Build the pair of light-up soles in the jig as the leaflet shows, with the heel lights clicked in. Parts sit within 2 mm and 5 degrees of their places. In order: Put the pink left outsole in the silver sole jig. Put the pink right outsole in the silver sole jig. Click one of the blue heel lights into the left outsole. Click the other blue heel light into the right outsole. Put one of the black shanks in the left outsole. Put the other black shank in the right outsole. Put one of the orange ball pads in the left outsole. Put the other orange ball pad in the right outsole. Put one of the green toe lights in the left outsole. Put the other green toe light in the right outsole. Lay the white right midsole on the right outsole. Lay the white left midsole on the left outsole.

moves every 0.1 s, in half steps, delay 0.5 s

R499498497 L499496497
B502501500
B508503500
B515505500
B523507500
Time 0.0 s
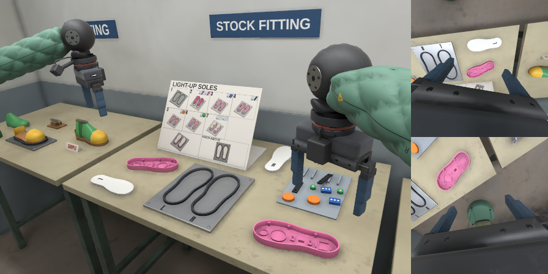C524 R548585361500600500561500420110e568548237 L412571467500600500439500579110e291550454

B528509500
B533511500
R499496496 L499496496 B535512500
B536512500
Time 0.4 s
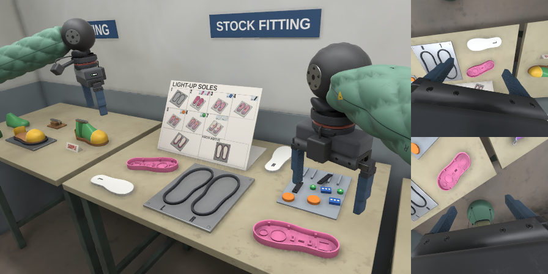C524 R549584362500600500561500420110e568548239 L413571468500600500439500579110e291550455

B533511500
B529510501
B524508501
B518506500
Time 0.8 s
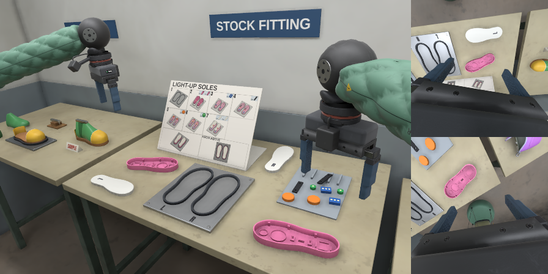C524 R557585374500600500561500420110e575548248 L420572479500600500439500579110e298549465

B509503500
hold
hold
hold
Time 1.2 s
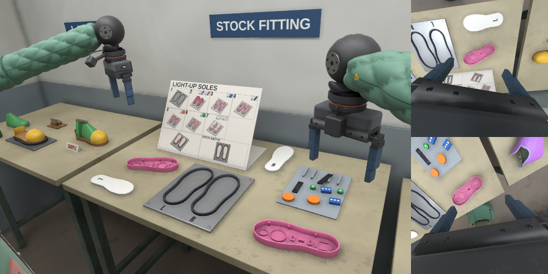C524 R564585385500600500561500421110e583548260 L428571490500600500439500579110e305550476

hold
hold
hold
hold
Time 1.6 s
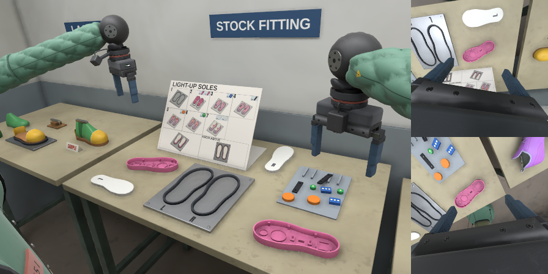C524 R566584388500600500561500421110e586548264 L429571493500600500439500579110e308550480

hold
R497484497500506500500 L500524500500510500471
R494478500502514501471 L502558507500524500500
R484504504502532501500 L502594513500536500500
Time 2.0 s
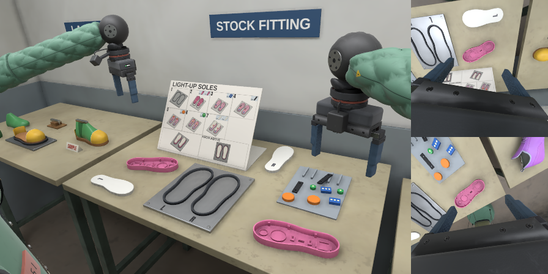C524 R566585388500600500561500421110e586548264 L429571493500600500439500579110e308549480

R478542504500550500500 L502616515500546500500
R474564504500560500500 L503626518500550500500
R474564504500562500500 L503628518500552500500
R472568502500564500500e502522515 L504630516503552499500
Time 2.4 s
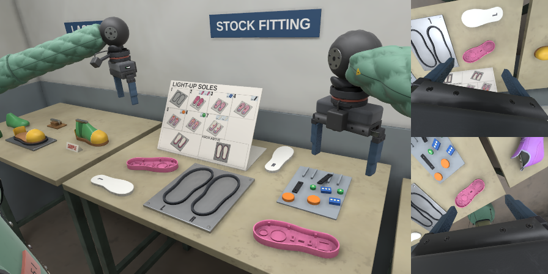C524 R566583388500600500559500419110e586548264 L430575494500600500443500582098e308550480

R472568502500562500500e501524517 L502624515503550499500e513502506
R472564504502562501500 L502610515500544500500e517496514
R474560504502558501500 L502590513500538500500e521494515
R478554504500550500500 L502568507500526500500e519502514
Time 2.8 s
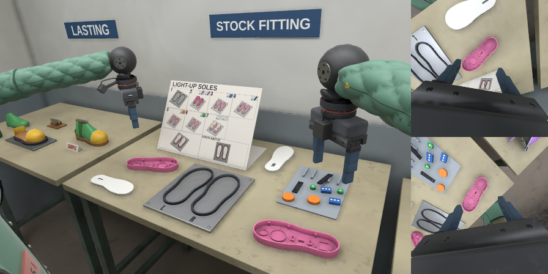C524 R561591389500600500527500404081e586550266 L430599498500600499472500596081e306556480

R480542502500542500500 L501540504501518498500e516502509
R485526502500530500500 L500518500501510498500e512498508
R490518499500520500500 L499506497e512500510
R496508499502510501500 L501498498
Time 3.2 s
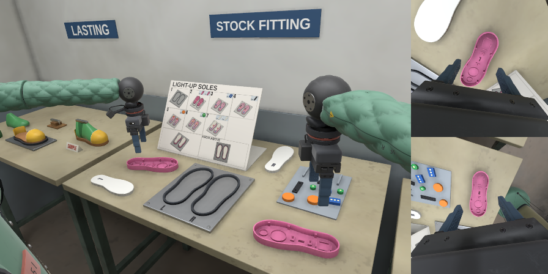C524 R556605391500600500484500401081e586554267 L431624501499600500505500600081e306558480

R499504497
hold
R499498497500500500500
hold
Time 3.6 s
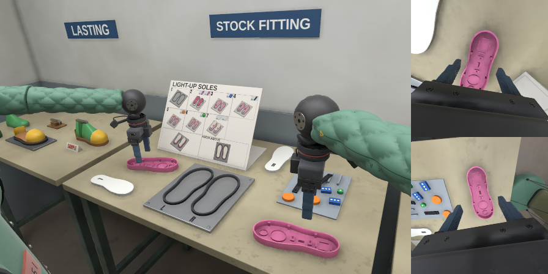C524 R552614392500600500458500409081e586559270 L431632502500600500517500599081e307560481

hold
R501496496
hold
R501496496 L499494496
R500494494 L500492494
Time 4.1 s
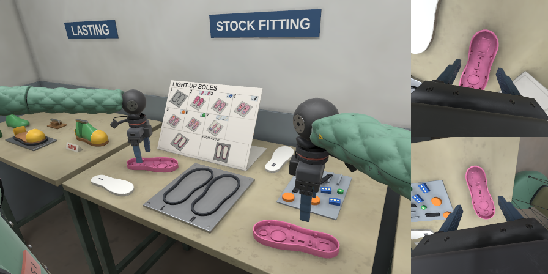C524 R552615392500600500455500410081e586559270 L431632503500600500517500599081e308560481

hold
hold
hold
hold
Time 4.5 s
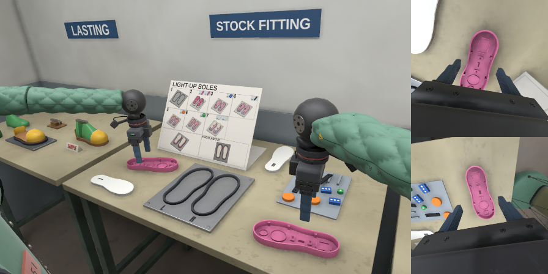C524 R552615392500600500455500411081e586559269 L431632503500600500517500599081e308560481

hold
hold
hold
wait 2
L499514497
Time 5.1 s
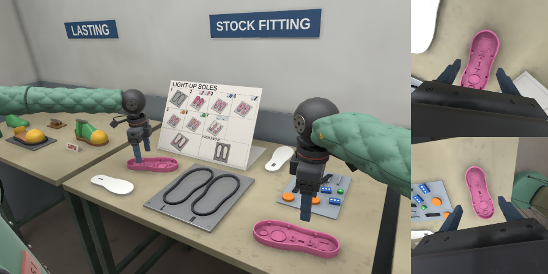C524 R552614391500600500455500410081e586559269 L431632502500600500517500599081e307560481

L501532498
L501540498
L501530498
L499518497
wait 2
L501496496500502500472
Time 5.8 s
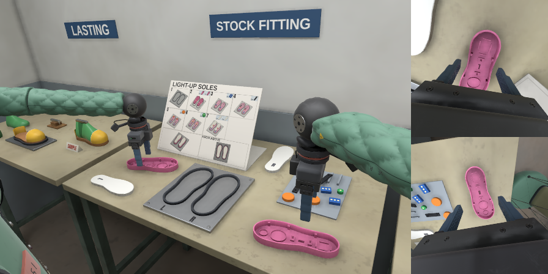C524 R552614391500600500455500411081e586559269 L431636502500600500516500599081e308560481

hold
hold
hold
L499496497
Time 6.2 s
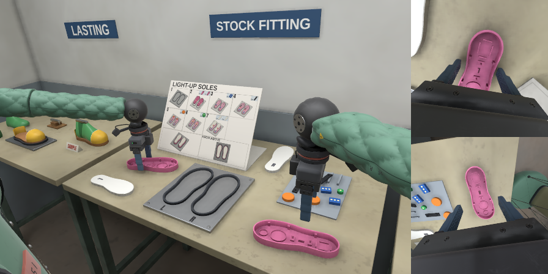C524 R552614391500600500455500410081e586559269 L431640502500600500516500599081e309561481

hold
hold
hold
L499472497
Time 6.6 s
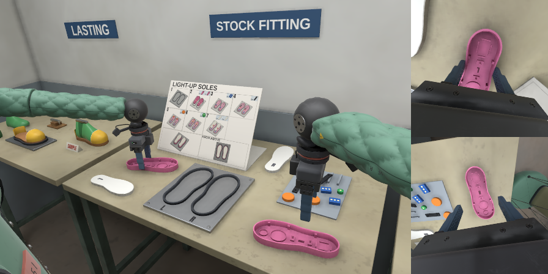C524 R552614391500600500455500410081e586559269 L432640502500600500517500598058e309560482

L501446496502498501500
L505430491502494501500
L515430479500488500500
L534444456500472500500
L556464436500454500500
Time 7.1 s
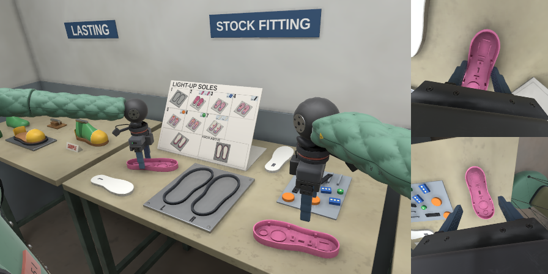C524 R552614391500600500455500410081e586559269 L431640502500600500517500598054e309560481

L572482417500442500500
L576492410500436500500
L580496405500432500500
R499496497 L578496403500432500500
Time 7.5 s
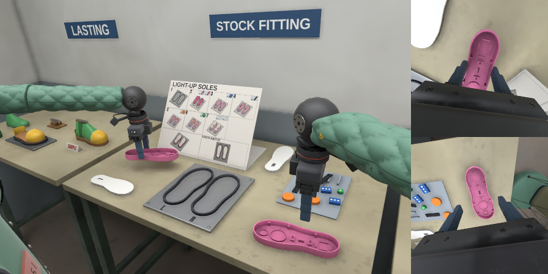C524 R552614391500600500455500411081e586559269 L433627500500600500511500599054e308560481

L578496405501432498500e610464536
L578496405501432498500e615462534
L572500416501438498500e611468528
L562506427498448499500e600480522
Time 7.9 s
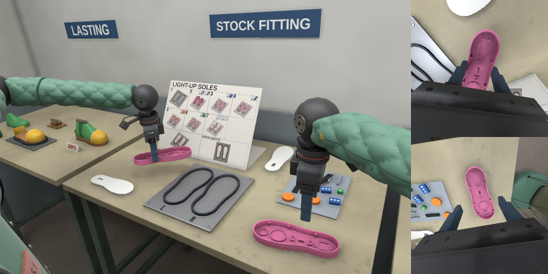C524 R552615391500600500455500411081e586559269 L448624483500600501470499595054e320554487

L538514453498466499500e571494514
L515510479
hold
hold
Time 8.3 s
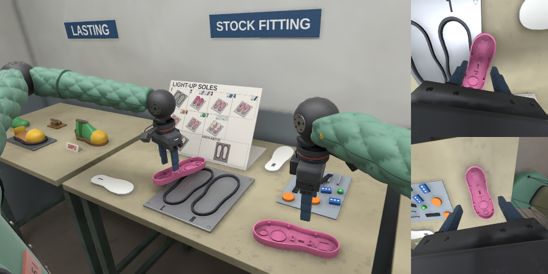C524 R552614391500600500455500410081e586559269 L464624465500600501429499571053e341547494

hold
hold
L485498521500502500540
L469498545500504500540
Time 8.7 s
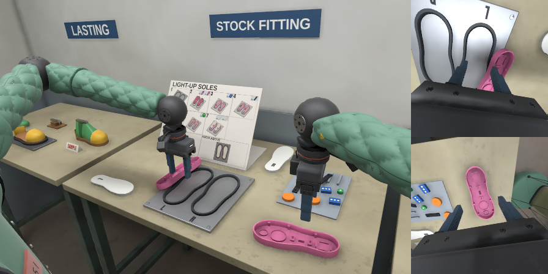C524 R552614391500600500455500410081e586559270 L471627457499600500417499555053e354545497

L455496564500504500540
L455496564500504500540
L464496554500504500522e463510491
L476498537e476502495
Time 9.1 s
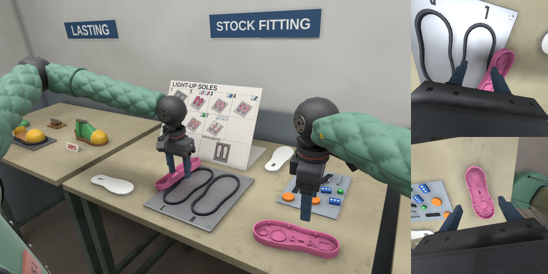C524 R552614391500600500455500411081e586559269 L470627457500600500417500556053e354545497

L489496515
L496496505
hold
hold
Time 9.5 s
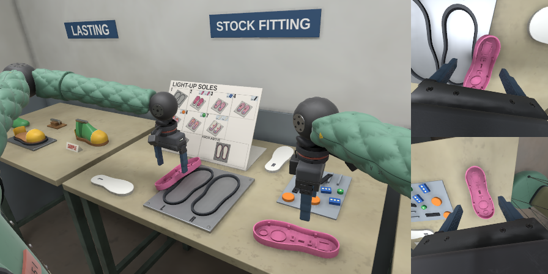C524 R552614391500600500455500410081e586559269 L462627470500600499419500558101e341549495

hold
hold
hold
hold
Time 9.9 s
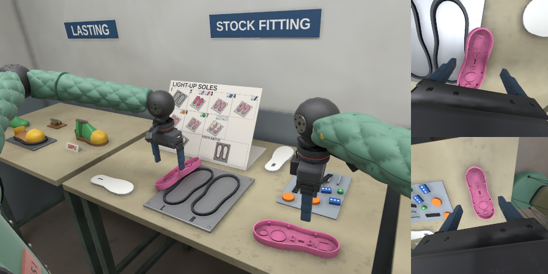C524 R552614391500600500455500411081e586559269 L460627474500600500419500559100e337549493

hold
L499498497499500497482
L499500497496500492500
L499500497493500487500
L499500497492500485500
L499500497491500487500
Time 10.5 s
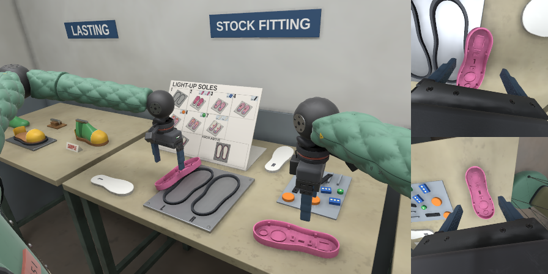C524 R552614391500600500455500410081e586559269 L460627474500600500419500559100e337549493

L499502497490500486500
L501502496490500486500
L499502497490500484500
L499500497490500484500
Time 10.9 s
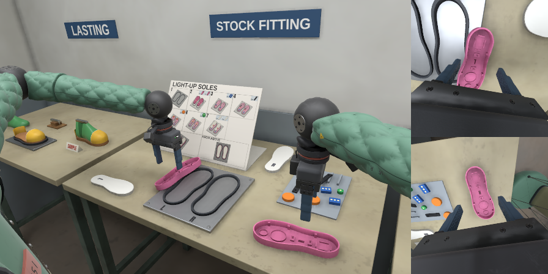C524 R552614391500600500455500410081e586559269 L460627474504600497419505559082e334551492

L499500497490500486500
L501502496491500489500
L501506496496500492500
L502508494497500495500
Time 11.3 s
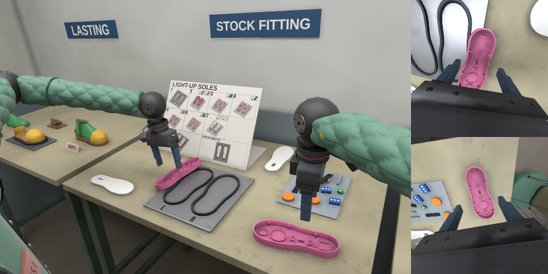C524 R552614391500600500455500410081e586559269 L460628474513599491420516558082e328554490

L502508494
L504508495
L504508495
L502508494
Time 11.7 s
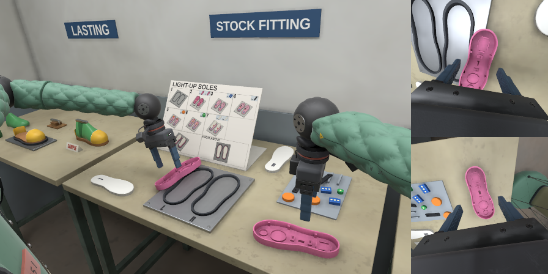C524 R552614391500600500455500410081e586559269 L460629474523596483423529556082e322556488

L501508496
L501508496
L504508495
L504508495
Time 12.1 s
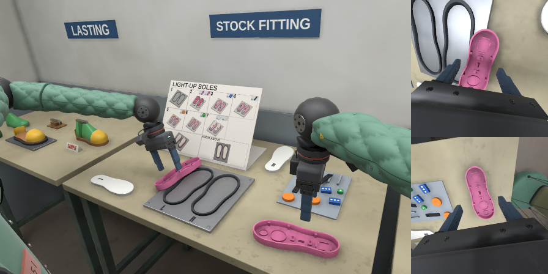C524 R552614391500600500455500411081e586559269 L460632473525595482423531556082e322557488

L504508495
L502508494
L502508494
L501506496
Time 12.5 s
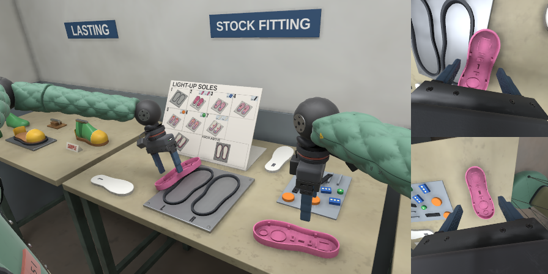C524 R552614391500600500455500410081e586559269 L461634473525595482423531556082e323557488

L501504496
hold
hold
hold
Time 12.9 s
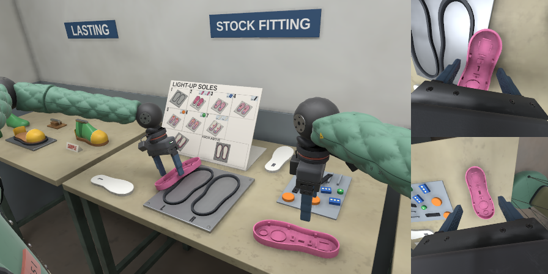C524 R552614391500600500455500410081e586559269 L462636472525595482423531556082e324558489

L501496498500500500471
hold
hold
L499496497
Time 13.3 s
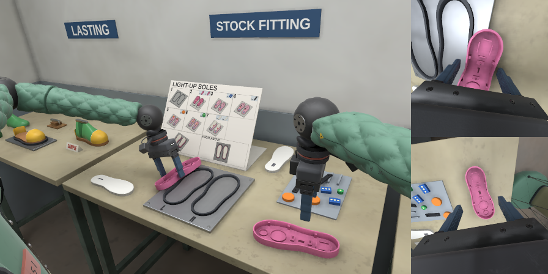C524 R552614391500600500455500410081e586559269 L462638472525595482423531556082e325558489

hold
L499496497501500498497
hold
L499496497500500500500
hold
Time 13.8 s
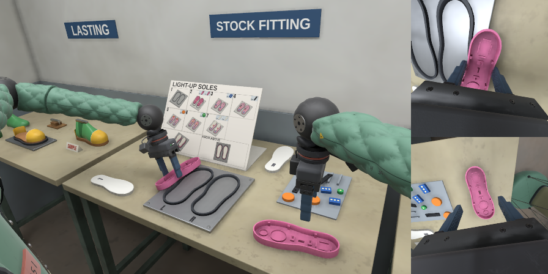C524 R552614391500600500455500410081e586559269 L462638472525595482423531556057e325558489

hold
hold
L499470497
L502444494502500501500
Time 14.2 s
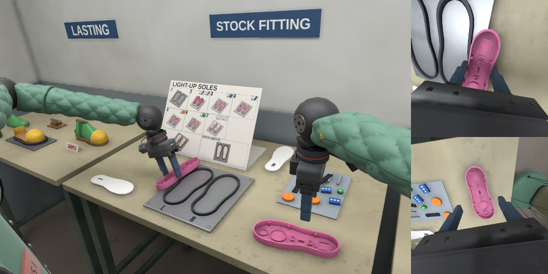C524 R552614391500600500455500410081e586559269 L462638472526595482423532556052e324558489

L510430480506498508500
L522442463512496516500
L537464440519492527500e616454538
L546490424523490534500e653462545
L541518435520490529500e641488537
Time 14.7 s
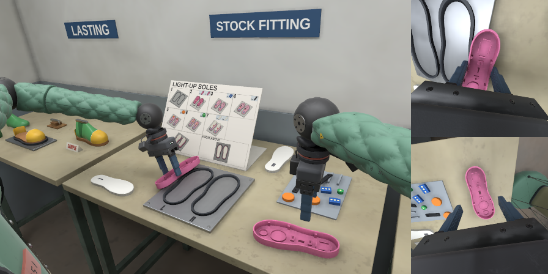C524 R552614391500600500455500410081e586559269 L462634472525595482423531556052e324558489

L527540454512494521500
L506546479505496510500
L499536491
L497520497
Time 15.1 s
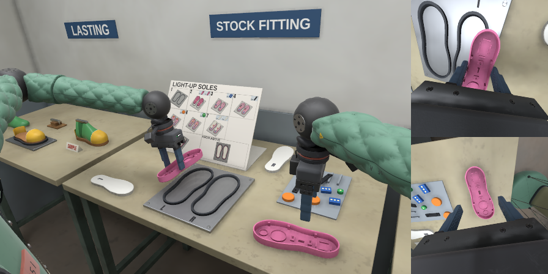C524 R552614391500600500455500411081e586559269 L467625463513599492418515555052e335552493

L501508498
hold
hold
hold
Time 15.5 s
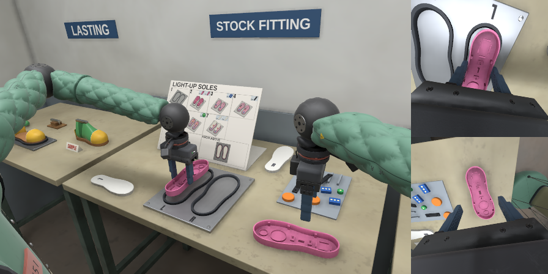C524 R552615391500600500456500410081e586559270 L472632456500600500414500552052e355551498

L499496497
hold
hold
hold
